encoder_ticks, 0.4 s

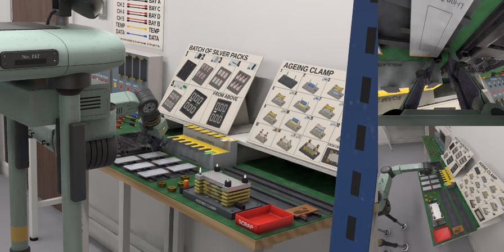R joints -89 88 85 101 120 68 147, 757 403 830, 53 34 -78, -34 92 17, 28. Torso joints 582. Base. Camera -547 -1298 1424, 63 74 -23, 77 -64 4
1037,3050,3019,3196,3408,2817,3718,28,582,0,0,2048

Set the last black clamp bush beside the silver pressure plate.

1045,3056,3022,3187,3407,2826,3718,25,582,0,0,2048
